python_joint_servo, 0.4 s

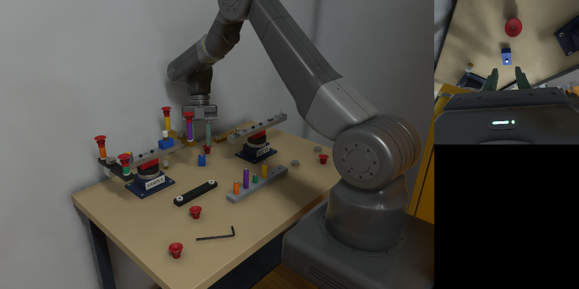R joints 4 61 60 13 76 -147, 627 -59 874, -25 23 -94, -67 -74 0, 38. Torso joints 488. Base. Camera -165 622 1380, 65 -62 -44, -70 -72 -2
arm.servo_j([0.075, 1.057, 1.043, 0.221, 1.324, -2.561])
arm.gripper.move(0.038)
torso.move(0.488)
base.move(0.000, 0.000, 0.000)

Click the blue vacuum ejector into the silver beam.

arm.servo_j([0.076, 1.068, 1.047, 0.221, 1.313, -2.566])
